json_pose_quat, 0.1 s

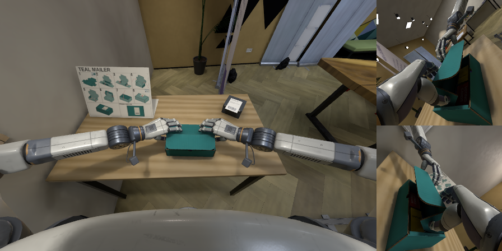R 452 -92 915, 39 46 -79, 25 78 58, 68, tips 16 6 124, 21 89 126, 3 89 125, -13 89 122, -28 92 108. L 455 73 914, 37 -48 -79, -21 79 -58, 69, tips 16 -5 125, 21 -90 125, 4 -89 125, -13 -90 122, -27 -88 109. Base. Head 0 52. Camera 125 0 1399, 62 0 -79, 0 -100 0
{"right": {"position": [0.452, -0.092, 0.915], "rotation": [0.156, 0.180, 0.930, 0.280], "gripper": 0.068, "thumb": [0.016, 0.006, 0.124], "index": [0.021, 0.089, 0.126], "middle": [0.003, 0.089, 0.125], "ring": [-0.013, 0.089, 0.122], "little": [-0.028, 0.092, 0.108]}, "left": {"position": [0.455, 0.073, 0.914], "rotation": [0.151, -0.161, 0.933, -0.284], "gripper": 0.069, "thumb": [0.016, -0.005, 0.125], "index": [0.021, -0.090, 0.125], "middle": [0.004, -0.089, 0.125], "ring": [-0.013, -0.090, 0.122], "little": [-0.027, -0.088, 0.109]}, "base": [0.000, 0.000, 0.000], "head": [0.001, 0.907]}

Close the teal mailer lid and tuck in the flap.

{"right": {"position": [0.453, -0.092, 0.914], "rotation": [0.155, 0.182, 0.930, 0.280], "gripper": 0.066, "thumb": [0.018, 0.008, 0.124], "index": [0.021, 0.089, 0.125], "middle": [0.004, 0.089, 0.125], "little": [-0.028, 0.092, 0.109]}, "left": {"position": [0.456, 0.072, 0.914], "rotation": [0.150, -0.162, 0.933, -0.283], "gripper": 0.068, "thumb": [0.018, -0.007, 0.125], "index": [0.021, -0.089, 0.125], "little": [-0.028, -0.091, 0.108]}}
